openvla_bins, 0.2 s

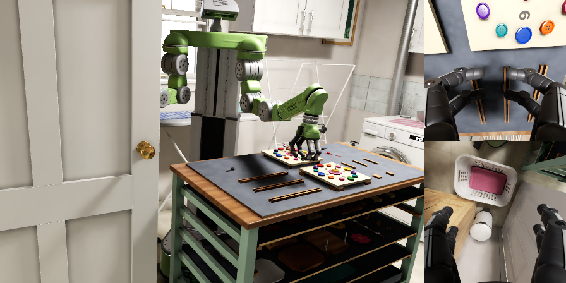R -448 -34 1628, -7 96 27, 72 23 -65, 126, tips 18 -74 147, 18 74 147, -18 74 147, -18 -74 147. L 357 71 1408, -12 96 24, 44 27 -86, 28, tips 19 22 131, 18 -23 130, -18 -22 131, -18 22 130. Base. Camera 522, 6 -96 -27

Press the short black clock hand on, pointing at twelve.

128 129 128 128 128 128 255 128 128 128 128 128 128 128 128 128 128 128 128 128 128 127 128 128 128 57 128 128 128 128 128 128 128 128 128 128 128 128 128 128 128
